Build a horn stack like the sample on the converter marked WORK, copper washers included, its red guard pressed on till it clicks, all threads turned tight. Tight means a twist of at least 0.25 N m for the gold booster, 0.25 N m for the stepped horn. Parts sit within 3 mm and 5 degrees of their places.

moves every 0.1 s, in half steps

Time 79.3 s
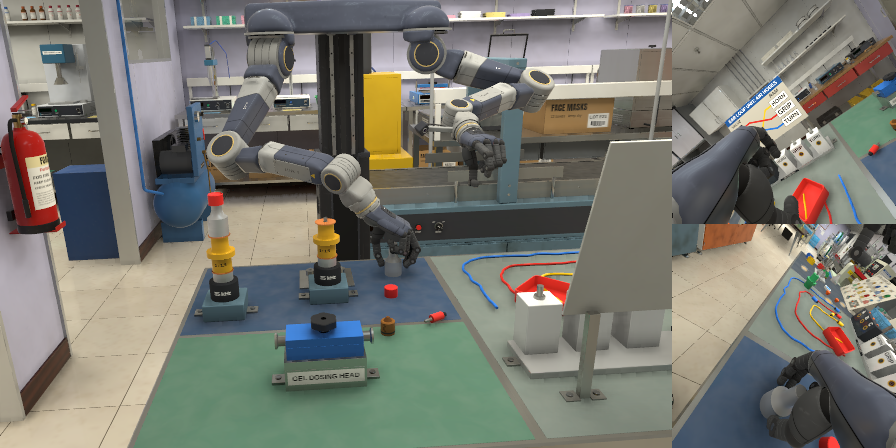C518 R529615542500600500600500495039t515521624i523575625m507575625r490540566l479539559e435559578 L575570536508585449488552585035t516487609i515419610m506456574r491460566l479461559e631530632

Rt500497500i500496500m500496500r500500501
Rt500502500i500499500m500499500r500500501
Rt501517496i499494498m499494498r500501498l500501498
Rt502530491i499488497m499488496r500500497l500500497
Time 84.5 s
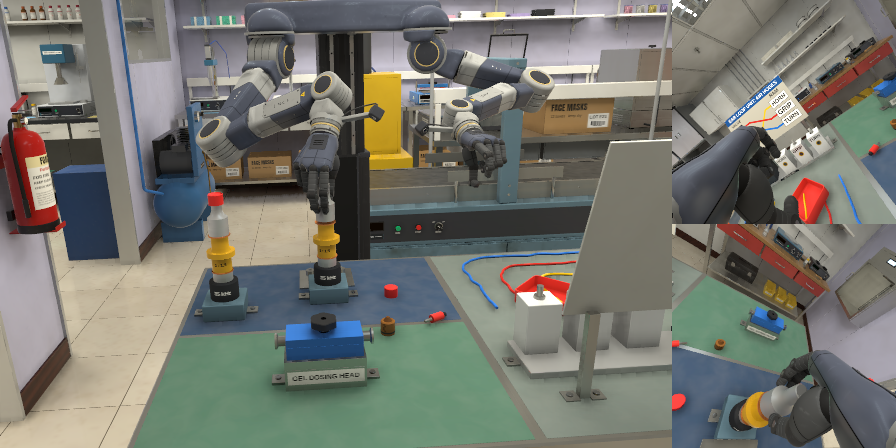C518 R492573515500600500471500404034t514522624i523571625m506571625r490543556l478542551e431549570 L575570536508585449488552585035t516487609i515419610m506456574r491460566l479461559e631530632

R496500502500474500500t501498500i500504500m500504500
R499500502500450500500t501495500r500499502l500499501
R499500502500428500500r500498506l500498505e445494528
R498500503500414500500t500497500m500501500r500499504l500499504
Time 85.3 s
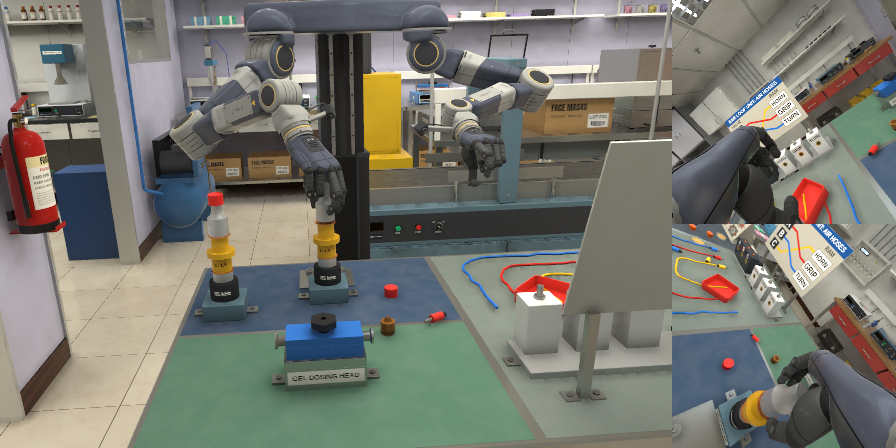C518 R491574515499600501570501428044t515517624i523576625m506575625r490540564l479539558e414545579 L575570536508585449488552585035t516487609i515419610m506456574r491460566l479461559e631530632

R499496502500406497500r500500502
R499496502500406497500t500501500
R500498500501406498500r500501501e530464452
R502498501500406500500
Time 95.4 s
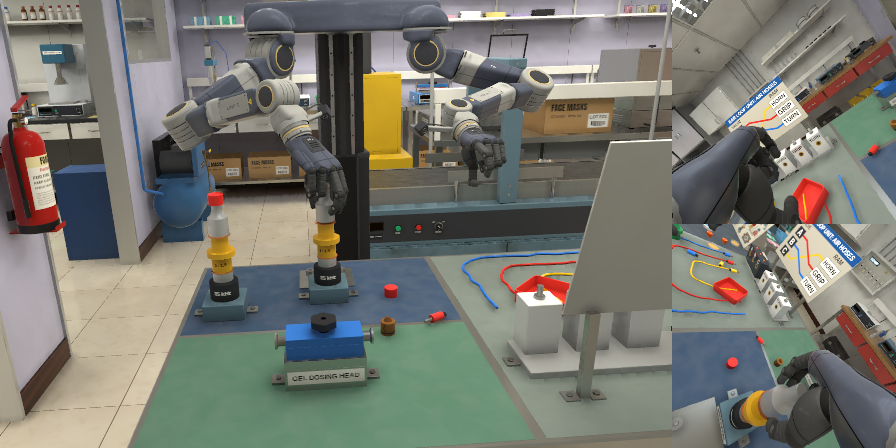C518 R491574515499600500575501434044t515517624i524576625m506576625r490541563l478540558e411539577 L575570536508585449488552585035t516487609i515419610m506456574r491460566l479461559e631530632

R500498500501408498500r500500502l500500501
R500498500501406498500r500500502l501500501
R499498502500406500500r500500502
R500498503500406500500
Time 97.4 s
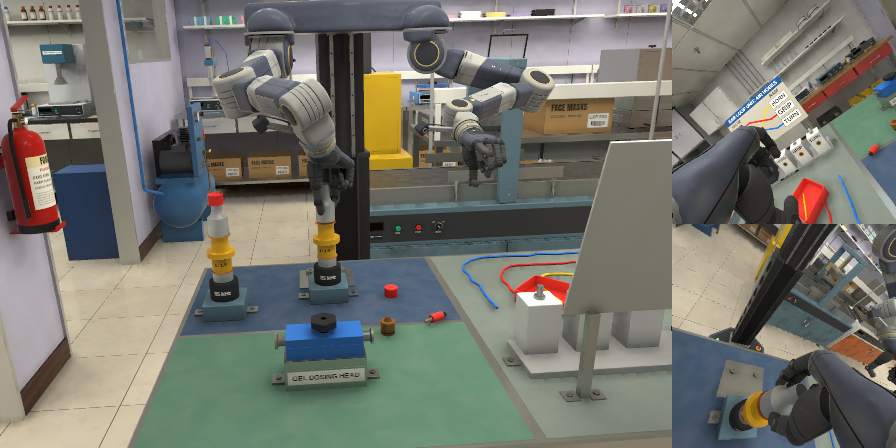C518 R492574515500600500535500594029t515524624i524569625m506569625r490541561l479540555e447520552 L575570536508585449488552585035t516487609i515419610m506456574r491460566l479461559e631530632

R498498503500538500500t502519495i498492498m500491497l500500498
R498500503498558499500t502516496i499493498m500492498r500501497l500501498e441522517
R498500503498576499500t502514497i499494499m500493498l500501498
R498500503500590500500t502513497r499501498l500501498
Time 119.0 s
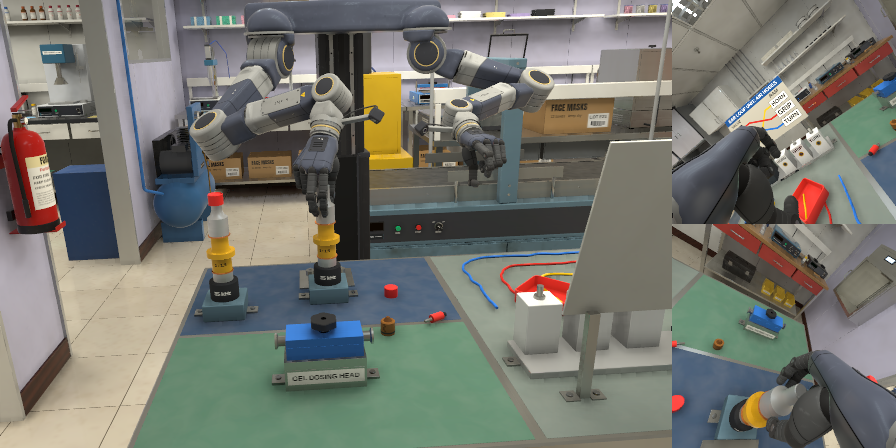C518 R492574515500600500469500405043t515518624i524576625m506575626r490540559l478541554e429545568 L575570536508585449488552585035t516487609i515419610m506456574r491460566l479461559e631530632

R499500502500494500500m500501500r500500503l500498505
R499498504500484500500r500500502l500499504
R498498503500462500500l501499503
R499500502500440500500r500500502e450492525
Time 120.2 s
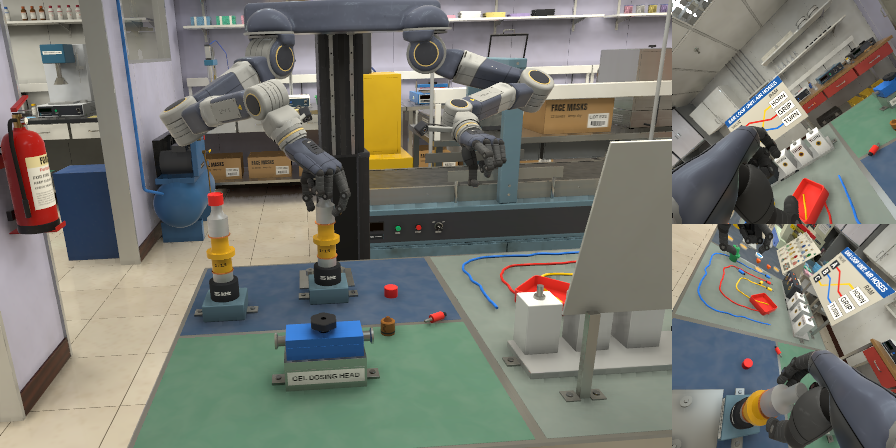C518 R491574515499600501593501462044t515517624i524576625m506576626r491540566l479539560e412537575 L575570536508585449488552585035t516487609i515419610m506456574r490460566l479461559e631530632

R502498501498406499500
R500498500498406499500
R500498503500406500500e564462441
R500498503500406500500
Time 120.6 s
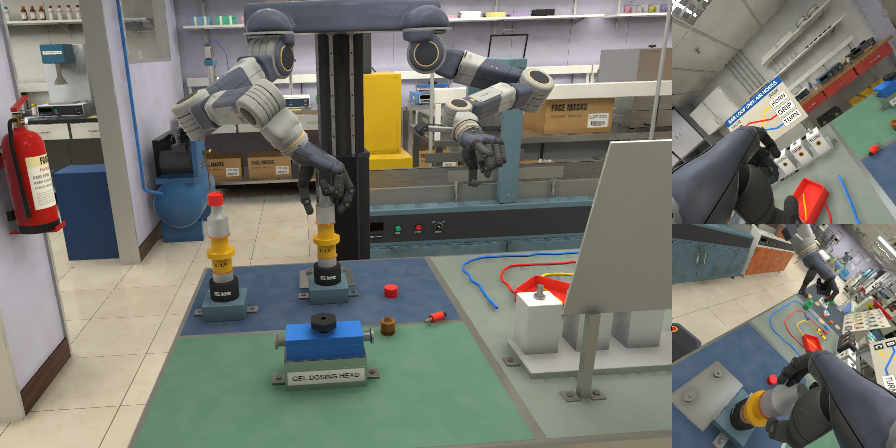C518 R491574515500600500595500533044t515517624i524576625m506576626r491540566l479539560e423531564 L575570536508585449488552585035t516487609i515419610m506456574r491460566l479461559e631530632

R499498502500406500500
R500498503500408500500t500505500i500496500m500495500
R500498503500418500500i500495500e583456466
R498500503499432502500t500505500i500495500m500495500
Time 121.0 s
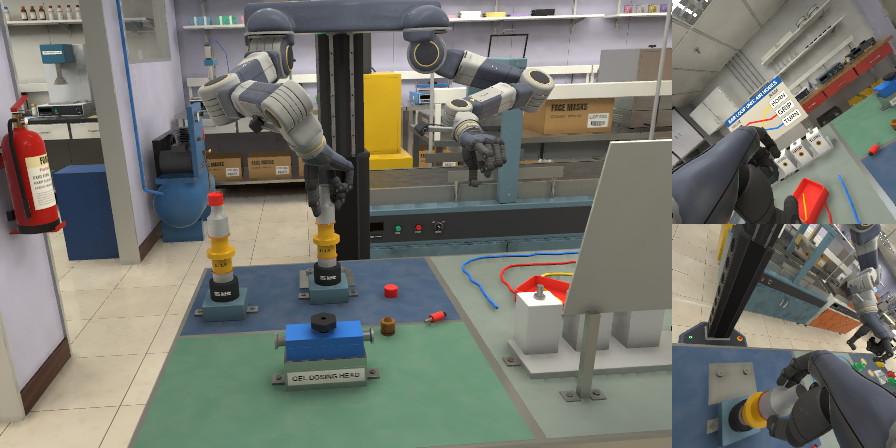C518 R492574515501600501553499585037t515521625i524573625m506572626r491540566l479539560e441523554 L575570536508585449488552585035t516487609i515419610m506456574r490460566l479461559e631530632

R498498503499456502500t500499500i500495500m500494500
R498500503500480500500t500499500i500495500
R496500502500498500500i500499500m500497500
R497500500499512502500t501514497i499494498m500495497r500500499l500500499
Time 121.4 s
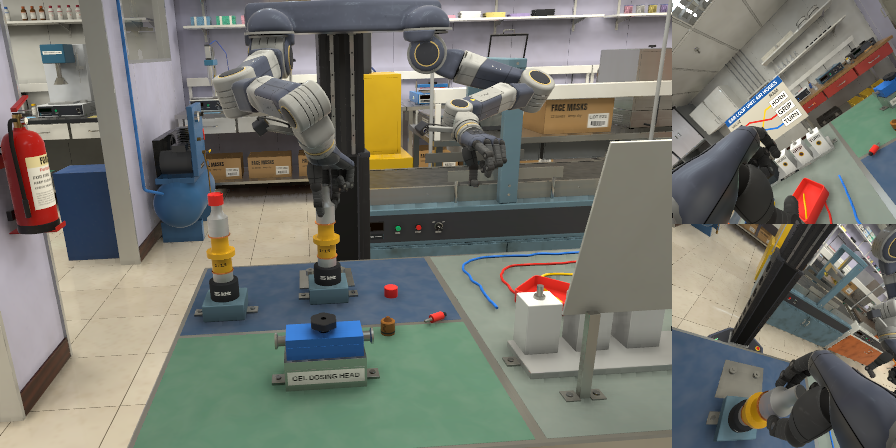C518 R492574515500600501535499594034t515520625i524569626m506568626r491540566l479539560e447520552 L575570536508585449488552585035t516487609i515419610m506456574r491460566l479461559e631530632

R497500500499534502500t502526493i499488496m500489495r500500497l500500497
R496500502500558500500t503534488i498483495m499484493l501500497
R496500502498582499500r500500497e417534532
R498500503498600499500t505532489i497483495m499483494r499500497l501501498
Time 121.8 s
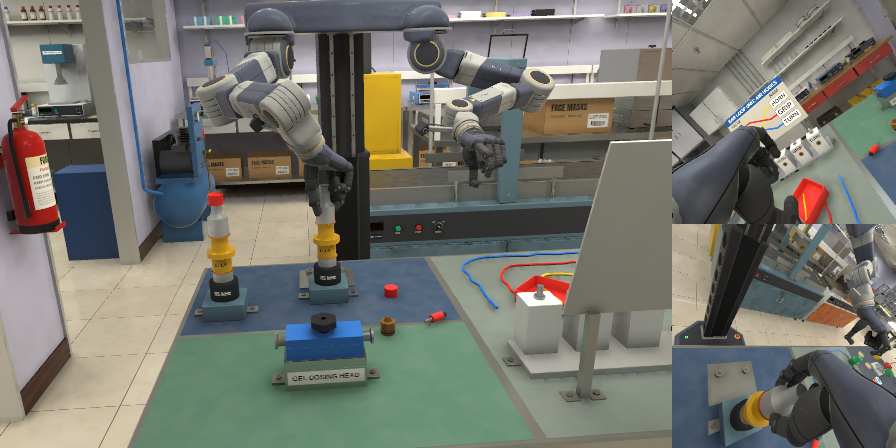C518 R492574515499600500570500572029t514524624i524569625m505568625r491540563l479539557e434525556 L575570536507585449488552585035t516487609i515419610m506456574r491460566l479461559e631530632

R498500503500610500500i497482495l501500498e406546559
R498500503500610500500r500500497l500500498
R496500502498608499500l500500498e428534563
R496500502498604499500r500501497l500500498
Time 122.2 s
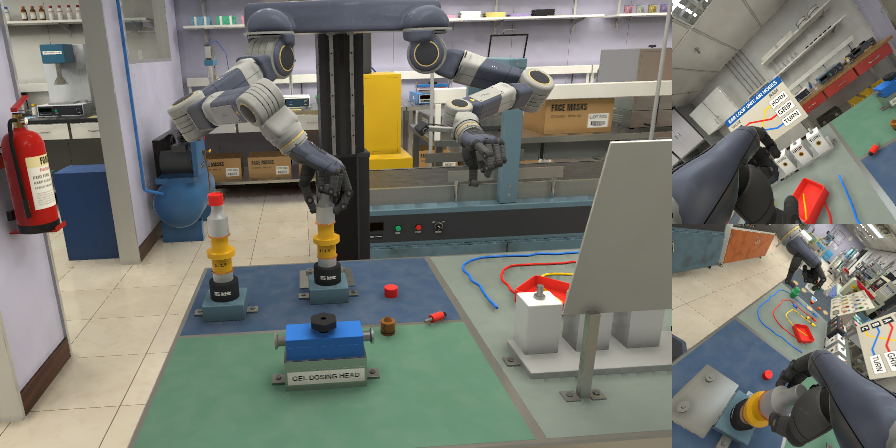C518 R492574515499600500600501497029t515524624i523569625m505567625r490540559l479540554e416534570 L575570536508585449488552585035t516487609i515419610m506456574r491460566l479461559e631530632

R498500503498590499500
R498498503498572499500l500501498e476506524
R499498502500542500500
R499498502500514500500m501484493r500501499
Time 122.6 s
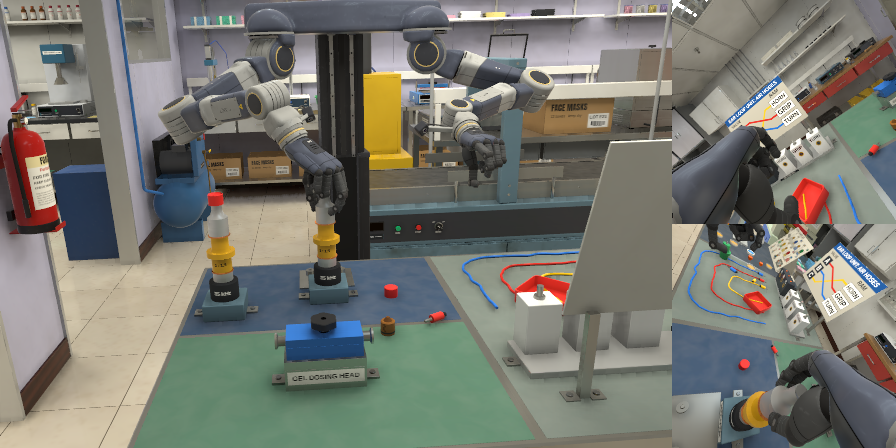C518 R492574515500600500585500447029t515524624i523569625m505567625r490541557l478540552e410536576 L575570536508585449488552585035t516487609i515419610m506456574r491460566l479461559e631530632

hold
Rr500501499l500501499
R499498504500504500500
R499500504500534500500e510526510
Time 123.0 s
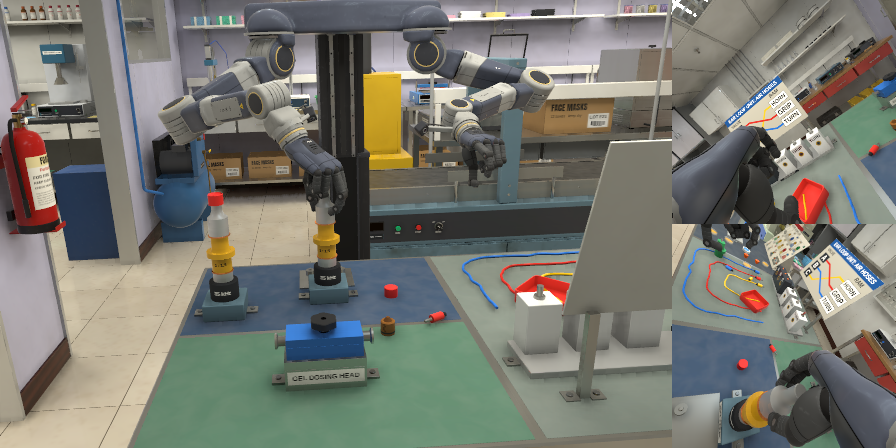C518 R492574515500600500584500445029t515524624i523569625m507567625r490542556l478541551e410537576 L575570536508585449488552585035t516487609i515419610m506456574r491460566l479461559e631530632

R499500504500570500500
R499500504500588500500
R499500504502594501500
R499498504500590500500
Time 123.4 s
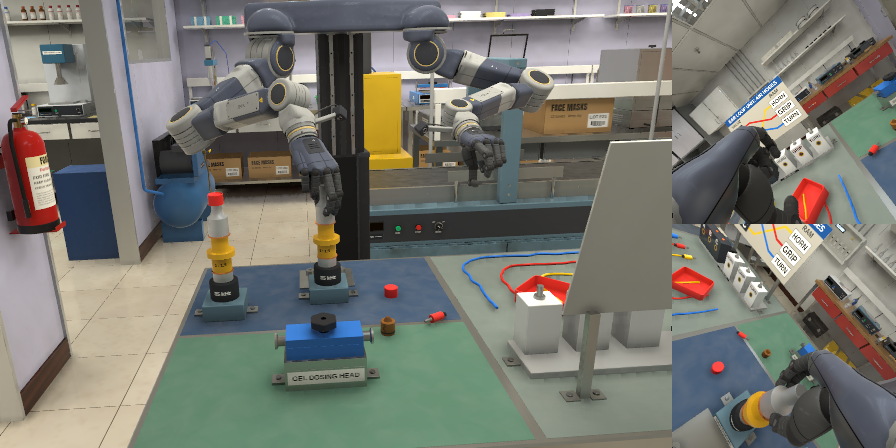C518 R492574515500600501538500407029t513524624i524568625m507568625r490542556l478542551e415543577 L575570536508585449488552585035t516487609i515419610m506456574r490460566l479461559e631530632

R499498502499580502500
R498498503499568502500
R498498503499556502500t511532489m498482493r499501500e540494468
R495498503502536501500t514532489m498481492
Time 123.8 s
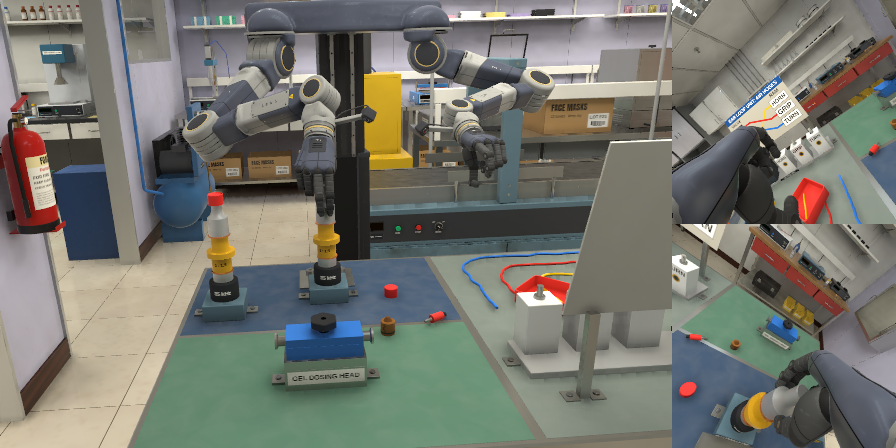C518 R492574515501600499487499401028t506525623i524567625m508569626r490542556l478542551e424545571 L575570536508586449488552585035t516487609i515419610m506456574r491460566l479461559e631530632

R495498503502516501500t517532489i497485495
hold
Rt518532488
R495498503t519533488m498480492
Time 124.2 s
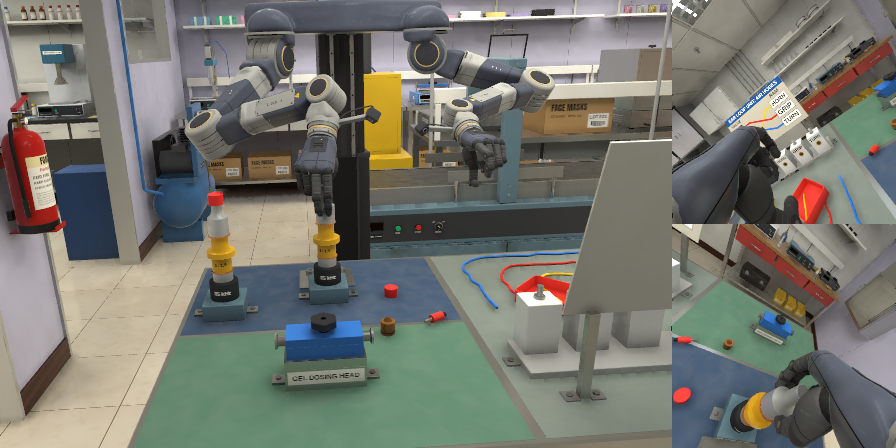C518 R492574515500600499481499402028t507525623i524567625m508569626r490543556l478542551e426545570 L575570536508585449488552585035t516487609i515419610m506456574r491460566l479461559e631530632

R495498503502524501500e518494486
R495498503502554501500
R498498503500560500500t519533488i497484495
R502498504500550500500t520534487i497483494m498483493
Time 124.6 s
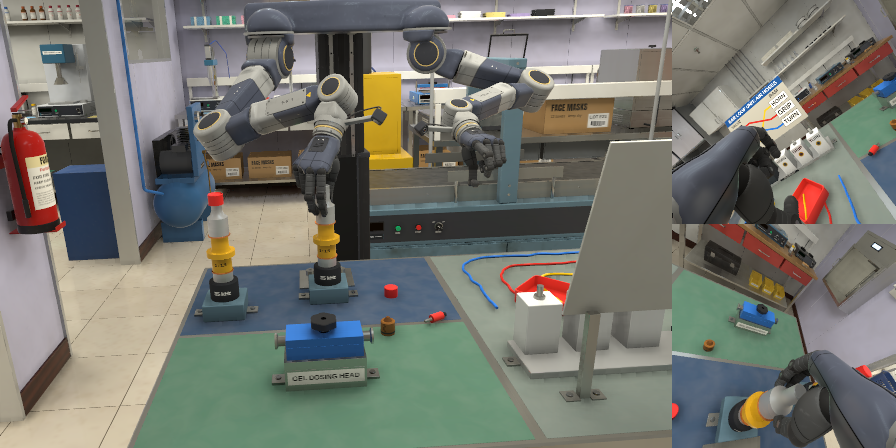C518 R491574515500600499454500411027t507525623i525567625m507567625r490543556l478542551e433545567 L575570536508585449488552585035t516487609i515419610m506456574r491460566l479461559e631530632

R500498503500534500500
Rt521533487i496482494m499487494
Rt520533487m500491496
R510498497t520533487i496480493
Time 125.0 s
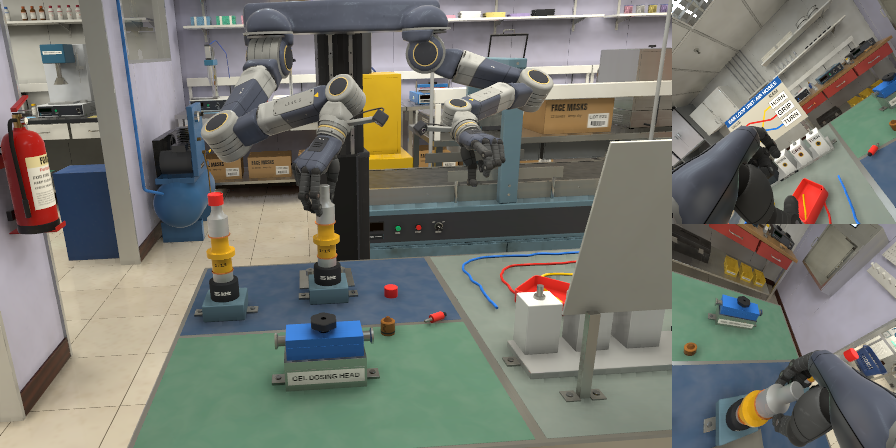C518 R490575516500600500442499419024t510526623i524568625m505562624r490543556l478542551e436545566 L574570536508585449488552585035t516487609i515419610m506456574r491460566l479461559e631530632

Rt514530490i497482494m500492497
Rt510514497i499492498m500496499
Rt501500500i500501500m500501500
Rt501498500i500502500m500502500
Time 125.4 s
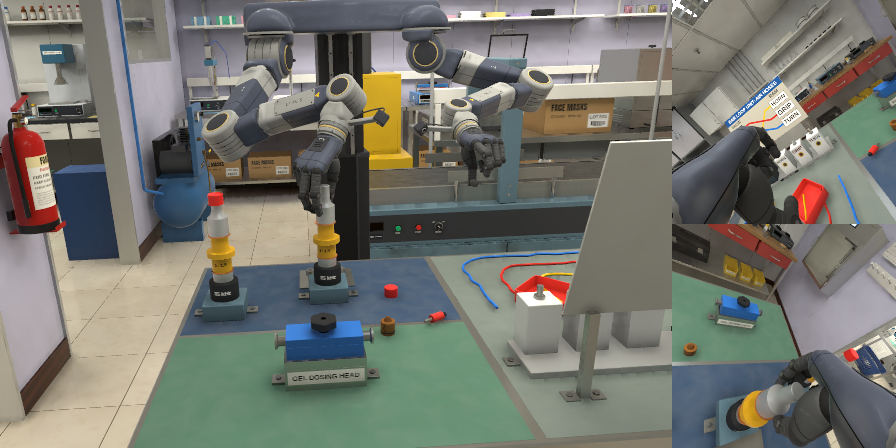C518 R490574515499600500441499419026t508525624i524569625m505563624r490543556l478542551e437545565 L574570536508585449488552585035t516487609i515419610m506456574r491460566l479461559e631530632

Rt502497500i500503500m500503500
Rt502497500i500504500m500503500
Rt503492500i500509500m501510500r500499502l500499501
Rt505492500i500505500m502511500r500500504l501498505
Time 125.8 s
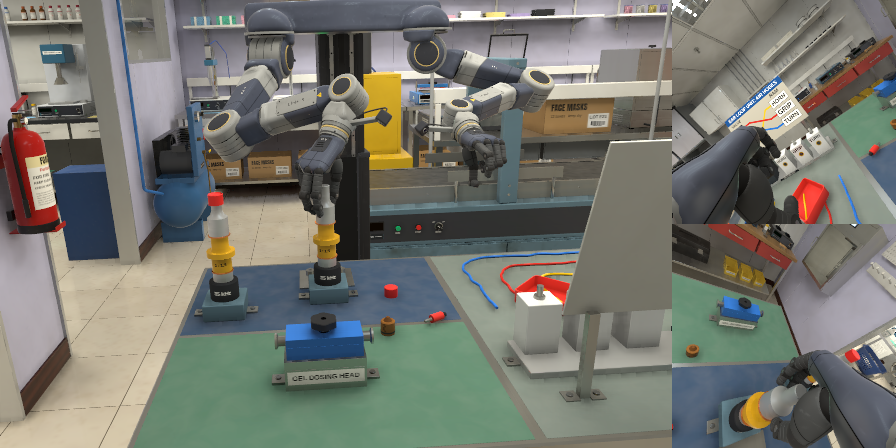C518 R492574515500600499441499419042t510518624i524577626m505572624r490542557l478541552e437545565 L575570536508585449488552585035t516487609i515419610m506456574r491460566l479461559e631530632

Rt505496501m502510501r500499504l500499504
Ri499500500m501503501r501497504l500499503
Rr500498504l500500502
R499498502500496500500t501501500r500499505e492492497
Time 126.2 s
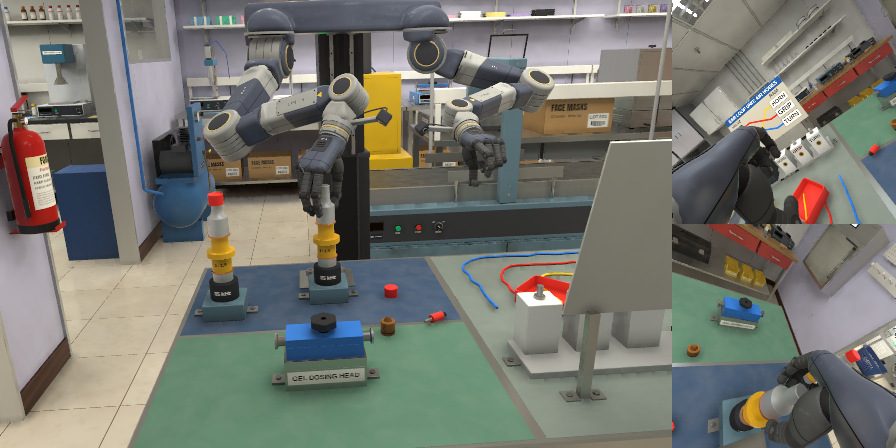C518 R492574515500600500442500419047t515515625i523577625m506578625r490540563l478540556e437545565 L575570536508585449488552585035t516487609i515419610m506456574r490460566l479461559e631530632

R499500502500490500500l501500502
R496500502500472500500
R498498503501450498500l500500502
R498498503501430498500l500500502e436496526
